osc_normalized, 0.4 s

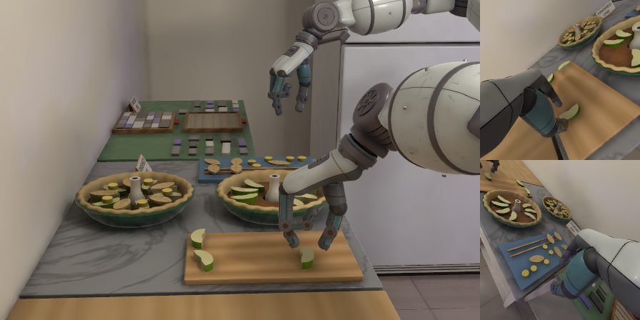R 595 -529 144, 0 0 -100, 87 49 0, 27, tips 21 25 153, 22 91 155, 9 55 93. L 648 115 62, 0 0 -100, -98 20 0, 16, tips 21 -32 153, 23 -83 155, 9 -54 93. Camera 825 1078 513, -6 -95 -30, -100 6 0

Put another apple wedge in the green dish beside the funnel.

[-0.001, 0.000, 0.000, 0.000, 0.000, 0.000, 0.55, 0.000, 0.000, 0.000, 0.000, 0.000, 0.000, 0.000, 0.000, 0.000, -0.002, -0.005, -0.083, 0.000, 0.000, 0.000, 0.72, 0.000, 0.000, 0.000, 0.000, 0.000, 0.000, 0.000, 0.000, 0.000]
